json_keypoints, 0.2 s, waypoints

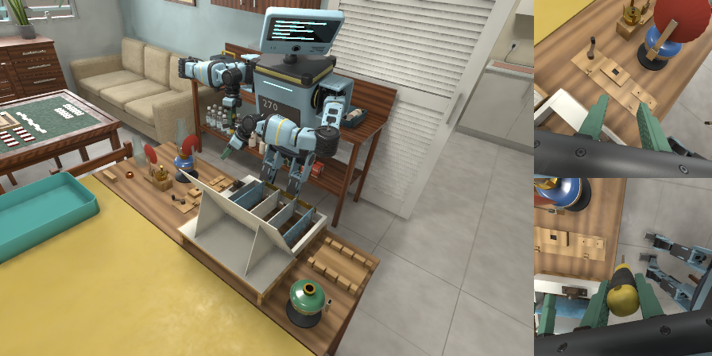R 308 -118 310, 1 -1 -100, -92 -39 -1, 32. L 465 -6 235, 29 -49 -82, -87 -50 -1, 39. Base. Camera 1250 805 942, -65 -47 -59, -63 78 7
{"right": {"points": [307.1, -116.8, 429.8, 332.4, -107.7, 309.9, 284.0, -127.9, 309.7]}, "left": {"points": [430.3, 52.7, 333.8, 439.8, -21.1, 235.1, 491.1, 8.6, 235.7]}, "base": [0.0, 0.0, 0.000]}

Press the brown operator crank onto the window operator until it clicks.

{"right": {"points": [309.7, -116.6, 408.8, 317.6, -113.9, 288.7, 299.2, -121.7, 288.9]}, "left": {"points": [431.1, 53.2, 309.5, 438.7, -20.8, 210.7, 489.9, 8.9, 210.2]}, "base": [-0.2, 0.1, 0.000]}
